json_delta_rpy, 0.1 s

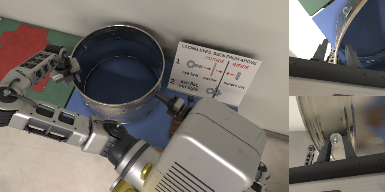R 356 257 203, -6 100 0, 0 0 -100, 30. L 145 566 268, 0 0 -100, 93 -36 0, 44. Base. Camera -7 46 1117, 32 25 -91, 64 -77 1

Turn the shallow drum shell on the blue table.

{"right": {"grip": 0.00}, "left": {"position": {"x": 0.0, "y": 0.1, "z": -0.4}, "grip": 0.04}}
